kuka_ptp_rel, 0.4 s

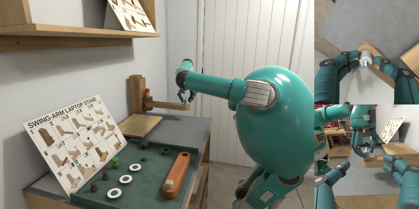R joints 49 56 -6 79 136 -92 18, 488 -229 177, -12 98 -17, 99 12 0, 70, tips 0 -44 145, 12 42 147, -12 43 147. L joints 114 19 -66 73 91 -98 -55, 474 -104 145, 2 0 -100, 68 73 2, 31, tips 0 24 145, 12 -23 146, -12 -23 146. Torso joints 439. Base. Camera 39 1124 510, 45 -85 -29, -89 -46 -3

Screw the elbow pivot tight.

R: PTP_REL {A1 0.00, A2 -0.05, A3 -0.05, A4 -0.10, A5 -0.03, A6 -0.03, A7 -0.06}
R: GRIP(70.1)
L: PTP_REL {A1 0.18, A2 0.02, A3 -0.46, A4 0.23, A5 0.31, A6 0.13, A7 50.88}
L: GRIP(30.8)
